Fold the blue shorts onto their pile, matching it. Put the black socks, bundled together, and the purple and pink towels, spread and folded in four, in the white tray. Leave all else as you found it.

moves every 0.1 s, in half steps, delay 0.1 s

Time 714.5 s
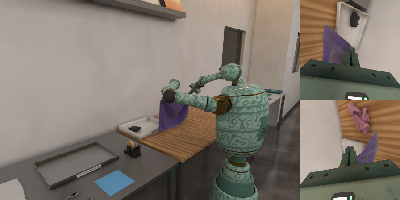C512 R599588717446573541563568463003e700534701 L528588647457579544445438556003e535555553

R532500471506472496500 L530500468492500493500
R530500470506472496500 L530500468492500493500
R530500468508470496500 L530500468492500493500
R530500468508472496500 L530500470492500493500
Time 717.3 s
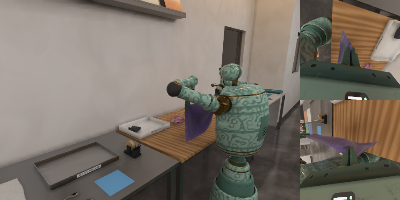C512 R644591672441574468527555579003e746567691 L573591602489599511431485570003e540541535

R506500494500492500500 L507500492
R503500499
hold
hold
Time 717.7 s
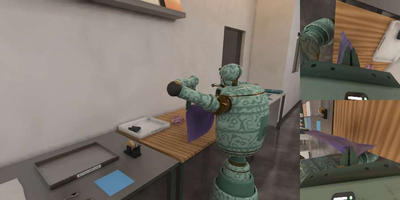C512 R645591671442574466524555580003e747567691 L574592601490599510430486571003e540540535

hold
hold
hold
hold
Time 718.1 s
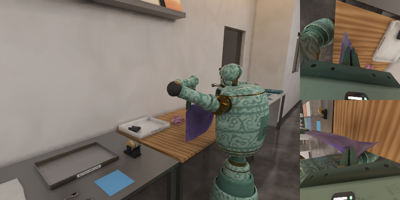C512 R645591671442574466525555580003e747567691 L574591601490599510430486571003e540540535

hold
L500498500501500498500
hold
hold
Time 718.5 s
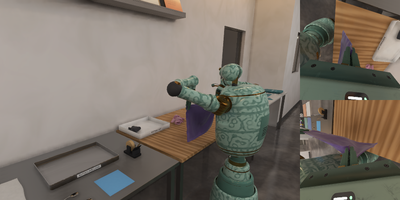C512 R645591671442574466525555579003e747567691 L574591601491599510430486571003e540541535

hold
hold
hold
L501500498
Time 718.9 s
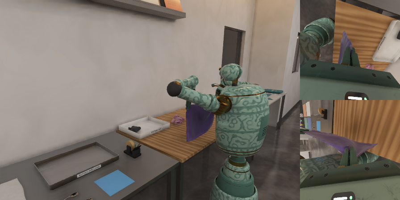C512 R645591671442574466525555579003e747567691 L574591601491599510430486571003e540541535

hold
hold
hold
hold
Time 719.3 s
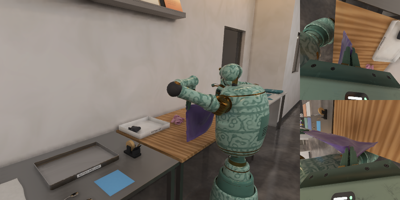C512 R645591671442574466525555579003e747567691 L574591601491599510430486571003e540541535

hold
hold
hold
hold
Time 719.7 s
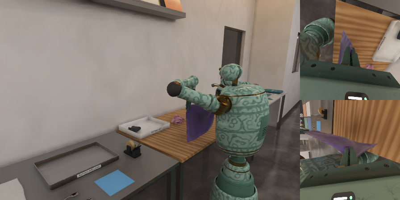C512 R645591671442574466525555579003e747567691 L574591601491599510430486571003e540541535

hold
hold
hold
hold
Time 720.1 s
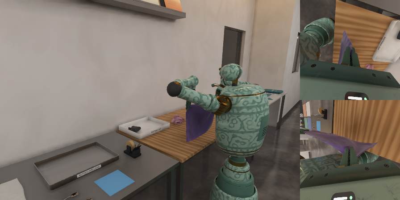C512 R645591671442574466525555579003e747567691 L574591601491599510430486571003e540541535

hold
hold
hold
hold
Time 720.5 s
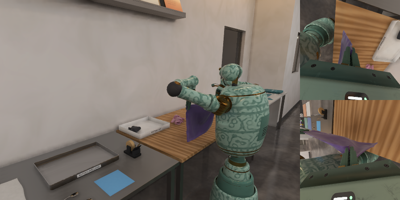C512 R645591671442574466525555579003e747567691 L574591601491599510430486571003e540541535

hold
hold
hold
hold
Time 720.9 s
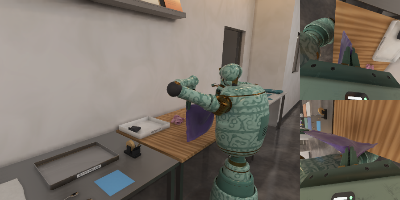C512 R645591671442574466525555579003e747567691 L574591601491599510430486571003e540541535

hold
hold
hold
R499512502 L499512504
R496526505 L495526507498500499500
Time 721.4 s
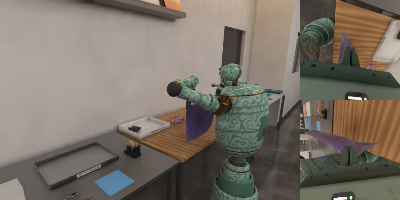C512 R645592671442574466525555580003e747568691 L574592601491599510430486570003e539541535

R490538511500498500500 L490538511
R486546516 L484546516499500497500
R484548520 L480548521497500497500
R482546521499500502500 L477546522497500497500
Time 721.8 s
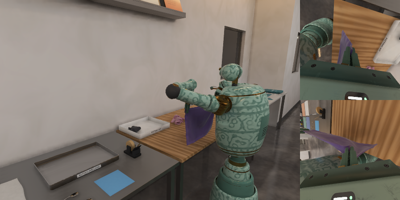C512 R642601674443574465524556580003e745568692 L571601604492599508430489571003e537547539

R477542524 L477542524
R474538527500500500500 L474540527499500497500
R470536530500500500500 L468538529
R470536532498498499500 L467538533499500497500
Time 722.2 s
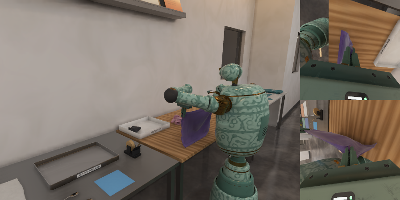C512 R637611680443574465524556579003e739565697 L565611610494600506430491571003e535554543

R470534530 L469536534497500497500
R470536530499500502500 L468536531
R470536530 L470536530499500497500
R471536528 L470538530
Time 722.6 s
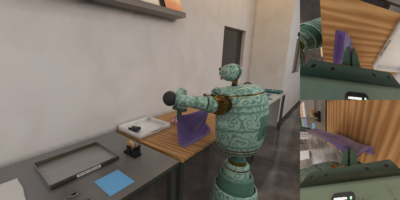C512 R630619687443573463523558578003e731564701 L558619617496600504430494571003e534560548

R471536528500500500500e462514516 L470540530499500497500
R472536531498500499500e465524515 L470540530
R472538531e466528513 L470538530499500497500
R471538528499500502500e466532511 L473536529497498497500
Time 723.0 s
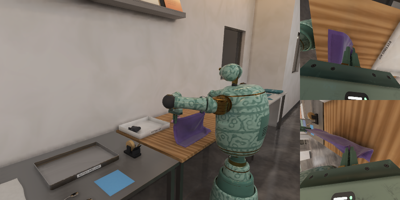C512 R623628694443573462523558578003e722569705 L551629624498600503430497571003e534566554

R472536526e467534510 L472538531
R473538529499500502500e468538508 L470538530498500499500
R473538529e468540506 L470538530
R471536528500500500500e467542503 L470538530499500497500
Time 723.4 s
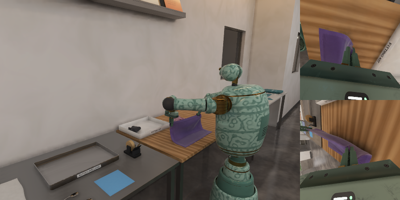C512 R617637700443572461523559577003e715577707 L544637631500600500429500571003e535572561

R471536528e466544501 L470536530499500497500
R471536528499500502500e465546498 L470536530499500497500
R473536529497500501500e463546496 L472538531497500497500
R470536530e460550492 L472538531
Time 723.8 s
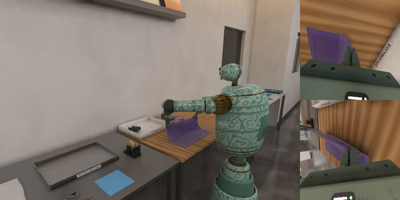C512 R610645707443572460522560577003e706587707 L537646638502600499430503571003e538578569

R470538530e460558488 L470538530498500499500
R471538528500500500500e455564482 L470538530499500497500
R471538528e451566476 L470538530499500497500
R474538527499500502500e447568469 L472540531499500497500
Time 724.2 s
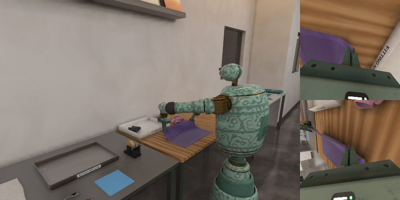C512 R604653713443572459522561576003e696601703 L531655644505600496430506571003e543584579

R474538527e437570461 L473540529496500499500
R474534527e424568450 L474538527498500499500
R477526524502500501500e417558445 L479532522498500499500
R487524512501500498500e427542449 L487522512
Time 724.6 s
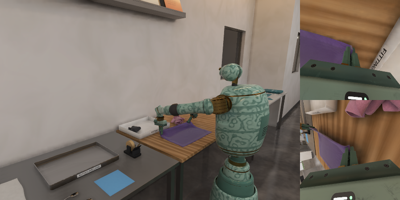C512 R598662719443570458521562575003e680615692 L525664650507600494430509571003e554590593

R497518501e456524468 L495508507500500500500
Re485508488 L499500502
hold
hold
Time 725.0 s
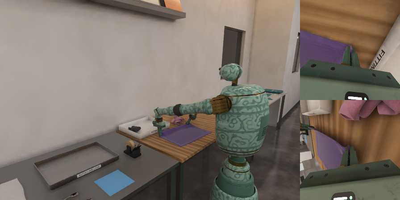C512 R597665720443571458522562575003e675618688 L524667652507600494430509571003e558591597

hold
hold
hold
R502496501
hold
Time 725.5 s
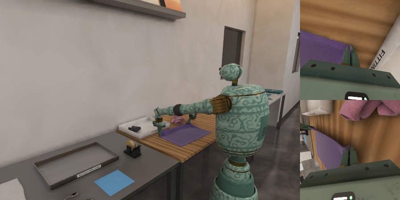C512 R597665720443571458522562576003e675618688 L524667652507600494430509571003e558591597

R500498500
R500498500
hold
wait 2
R501492498498500499528 L500496500500500500532
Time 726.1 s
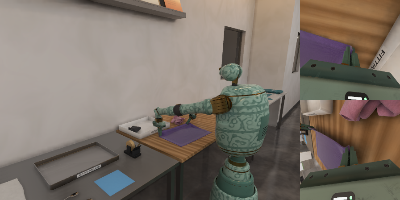C512 R597664720443571458522562576003e675618688 L523667652507600494430509571003e558591597

R501486498498500499530 L497490503500500500534
R502480501 L497482503
R506476502 L500478500
R509474505 L501474498
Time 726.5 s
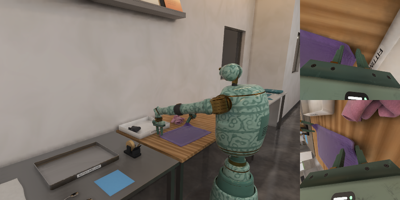C512 R597661720444571458522562575033e676618689 L523664652507600494430509571037e557590597

R511474506499500502504 L501472498500500500504
R516472510 L501472498
R519474513500500500500 L501474498
R516480510 L503476499
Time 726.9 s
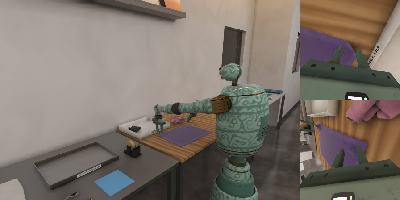C512 R600656722443571458522562575037e679616691 L523658652507600494430509571041e553587594

R511486506 L503482499
R505492504 L501492498
hold
hold
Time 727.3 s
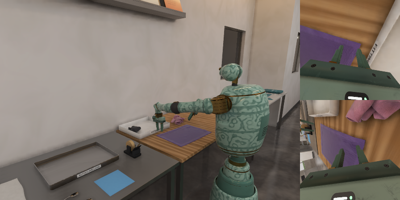C512 R602653724443571458522562575037e679616691 L523655652507600494430509571041e552586593

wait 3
R501500498
hold
hold
R503500499
hold
R501498498
R501494496499506496500 L503494497
